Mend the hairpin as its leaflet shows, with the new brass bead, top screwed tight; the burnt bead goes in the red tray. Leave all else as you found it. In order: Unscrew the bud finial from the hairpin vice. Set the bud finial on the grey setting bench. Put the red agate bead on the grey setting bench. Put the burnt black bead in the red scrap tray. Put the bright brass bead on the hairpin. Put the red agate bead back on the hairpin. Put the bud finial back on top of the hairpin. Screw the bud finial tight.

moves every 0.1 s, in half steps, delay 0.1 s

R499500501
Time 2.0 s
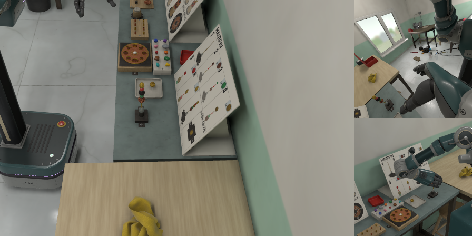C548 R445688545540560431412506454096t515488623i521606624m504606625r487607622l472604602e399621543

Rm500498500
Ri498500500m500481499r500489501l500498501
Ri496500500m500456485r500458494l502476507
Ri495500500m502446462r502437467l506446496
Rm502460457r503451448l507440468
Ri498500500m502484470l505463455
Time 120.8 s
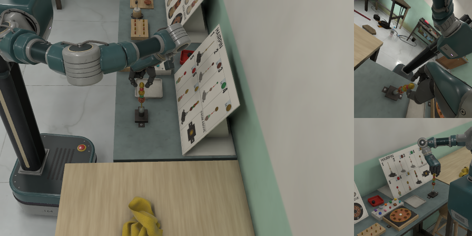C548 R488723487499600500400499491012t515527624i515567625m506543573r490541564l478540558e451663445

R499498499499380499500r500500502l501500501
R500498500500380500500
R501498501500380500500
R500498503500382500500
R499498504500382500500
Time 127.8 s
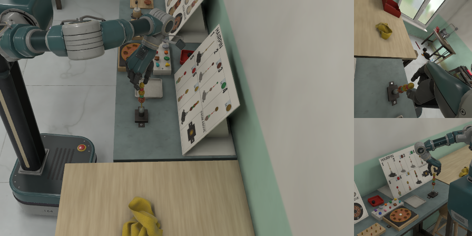C548 R488723487499600500448500415013t514527624i515567625m507544573r490541565l479539559e450652452

R499498504499382499500r500499501
R497496503500382500500
R497498503501382501500
R497498503500380500500
R499498504501380499500
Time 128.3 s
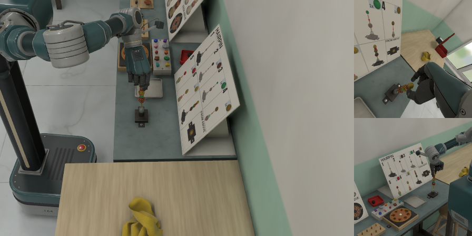C548 R488723487499600500546500411013t514527624i515567625m507544574r490540566l479539559e441650440

R499498504501382499500
R497498503500386500500
R496498501500388500500t501499500i500501500e414556428
R499498501503394500500t500503500i500496500
R499500501503402500500
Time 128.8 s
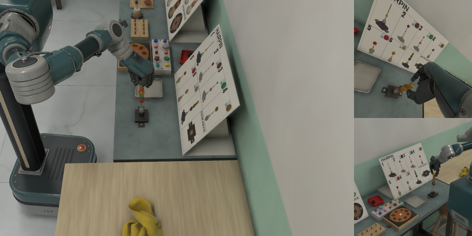C548 R488723488498600498600501492013t515527624i515567625m507544574r490540566l479539559e422662420

R500500500503414500500
R501498501503444500500t500503500i500496500
Ri500496500
Rt500503500i500496500
R497500503t500498500
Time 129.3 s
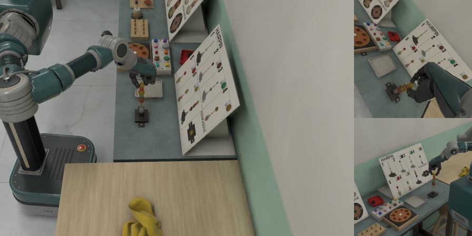C548 R488723488499600499587501549007t515531624i515562625m507544574r490540566l479539559e414669414

Rt501505499i501494498m500499499r500500499
R496500501500518500500t502513496i502488495m500500497r500500497l500500498
R496500501500550500500t502518494i503483493e511498506
R497500503499578499500m500500497r500500497l501500497e531494515
R499500504499596499500t502515495i503483494m500500497r500500497
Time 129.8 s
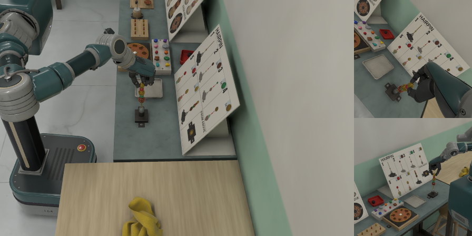C548 R488723487499600500595501530004t514533623i516560625m507544571r490540564l479539557e414669414

R499500504500606500500m500500497r500500497l501501498
R500500503500612500500m500500497r500500497l500500498e582452562
R500500503497616500500m500500497r500500497l500500498
R500500503497618500500
R499500501497618500500t504516495m500500497r500501497l500501498e582470585
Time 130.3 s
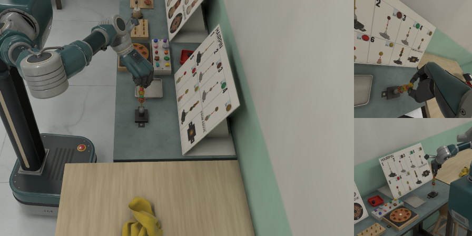C548 R488723487499600500581501442004t513533623i516559625m507544567r490540559l479540554e431660426

R499500501499618501500e565460587
R497500503499618501500t505516495m500500497l500501498e552456589
R497500503497618500500e541464580
R499502501497618500500t505516495m500501499r500502499l500501499e533474569
R499502501499618501500
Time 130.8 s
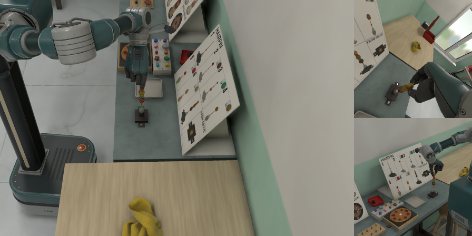C548 R488723487500600500494500400004t513533623i516559625m507544563r490541557l478541551e446651447

R499500501499618501500e523508530
R497502500500618500500
R497502500499618499500
R497502500500618500500
R499502501500618500500t506516495r500501499
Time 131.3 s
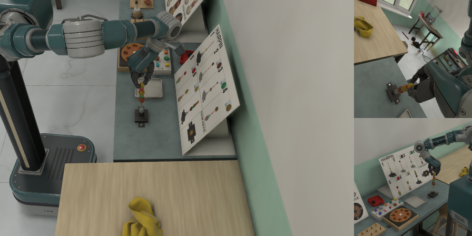C548 R488723487500600499413499451004t513533623i516559625m507545563r490542556l478542551e451652453

R497502500500618500500
R497502500500616500500
R497502500500610500500
R497502500500600500500e459530431
R497500500500590500500
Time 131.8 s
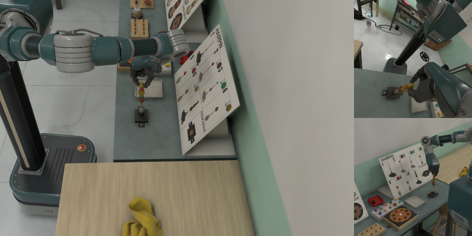C548 R488723488499600499410500544004t513533623i516559625m507545563r490543556l478542551e446656443

R497502500500580500500t507516495e456534437
R499500501500568500500
R499500501501558499500
R499500501500538497500t509516495i502485494
hold
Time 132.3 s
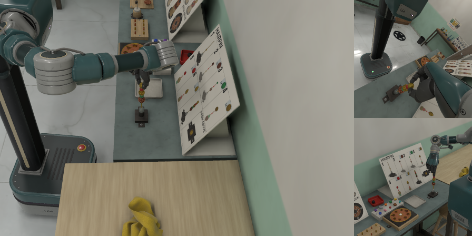C548 R488723488499600500450500587004t513533623i516559625m507545563r490543556l478542551e436661430

R500500503500504500500
Rt501513495
Rt496510496i502484494
R501500501t497506498i501490497
R501500501499496499500t499501500i500498500
R503500503499492499500t500499500i500501500
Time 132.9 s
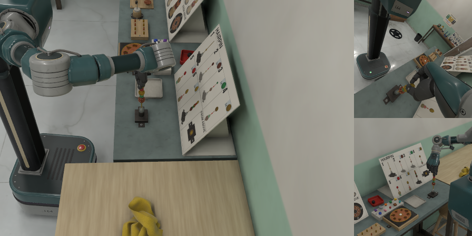C548 R487723487499600500454500589000t522538622i516558624m507545563r490543556l478542551e435661428

R503500503t500498500i500501499
R501500501501498499500t499498500i500502499
Rt499497500i500502500
R500490503t497490501i500508501m500499503r500498502l500499502
R499472504t494483502i499515501r500499503l500499503
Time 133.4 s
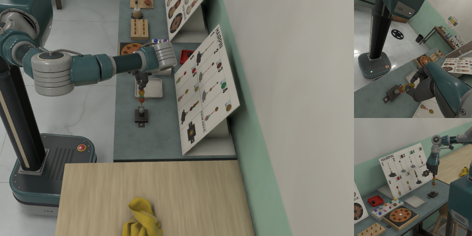C548 R488723487499600500451500587004t523535623i516562624m507545563r490543556l478542551e435661429

R496450504m499498507r500498507l501498506
R489432503t496491501i500507500m499499507l501499504
R480424502t497497500i500501500m500500506r500499503l500500503
R465420504m500501504r500500502l500500502
R455426505t499499500r500500502
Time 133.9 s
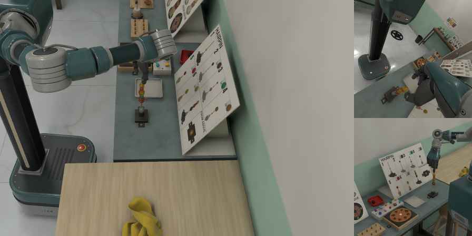C548 R486711488500600500451500587027t516518625i515577625m506543572r490540563l478540557e433657428

R459444503
R473464504r500500502l500500501
R486482503
R491490503
Rl501499501
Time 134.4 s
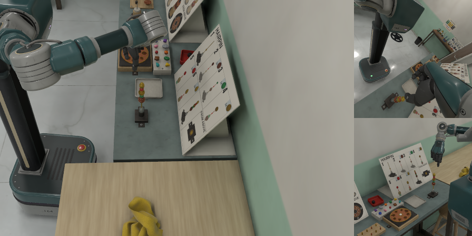C548 R479698488500600500451500587028t515517625i515576625m506544574r490540565l478540559e427654426

hold
hold
R506512503500486500500t500502500i500498500
R514526503500470500500
R520536503499462501500t500507499i501494499m500500499r500500499l500500499
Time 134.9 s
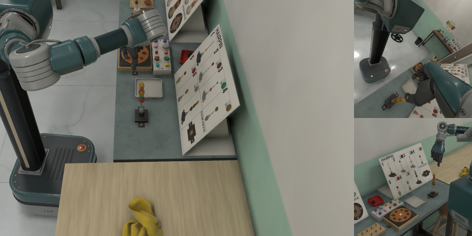C548 R479699488499600500448500586027t515518625i515576625m506544574r490540566l479539560e427654426

R518536502499460501500t500502500i500498500m500500501r499500500l500501500
R517534500500460500500t500503500i500496500m500500501e540506530
R517534500501460499500t500509498i500491498m500500498r500500498l500500498
R518534502500460500500t500501500i500498500m500499500r500500501l500499500
R517536503500460500500i500502501m500500501r500500501
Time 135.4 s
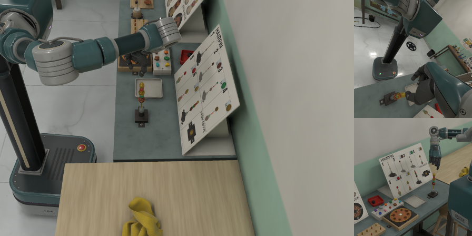C548 R484707488499600500423499563017t516524624i515569625m506544574r490540565l479540559e438656433

R514536503500464500500
R511536500499468499500
R507536502499480499500
R504536501
R499536501
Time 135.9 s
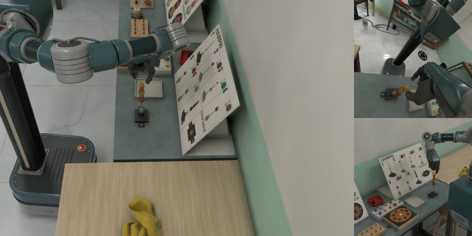C548 R488717488499600500408500539019t515523624i516571626m506544574r490540566l478539559e446660439

R497532500500500500500
R497520503
hold
hold
hold
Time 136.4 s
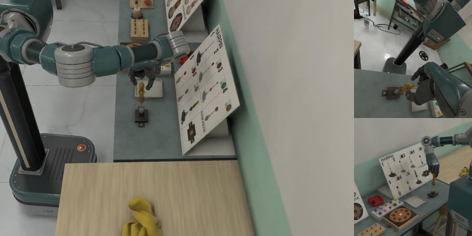C548 R488723488499600500408499538019t515523624i516571626m506544574r490540566l478539559e447663439

hold
R499500501
hold
hold
R499498501
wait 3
R499498504500498500500t500505500i500494500
R497498506500496500500
Rt500505500i500494499
Rt500504500i500493500
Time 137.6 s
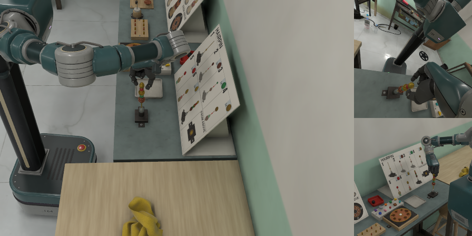C548 R488723488499600500407499537014t515526624i516567626m506544574r490540566l478539559e447663439

Rt500504500
Rt499504500i500495500
Rt499504500i500498499
Rt500503499i501494498
Rt501510497i502487496m500500497r500500498l501501498
Rt502516494i503481493r500500497
Rt502517494i504480493m500500497l501501497
